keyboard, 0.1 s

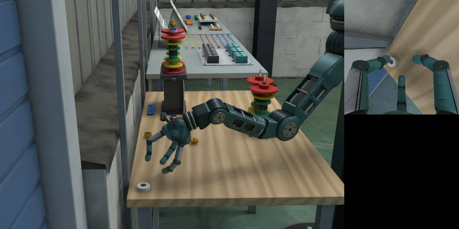R -47 585 1149, -51 86 -8, 85 52 9, 57, tips 0 -37 153, 32 18 152, -32 18 153. Base. Camera 650, 0 35 94, 100 1 0

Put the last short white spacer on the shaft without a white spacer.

> a3 s7 i1 q1 x1
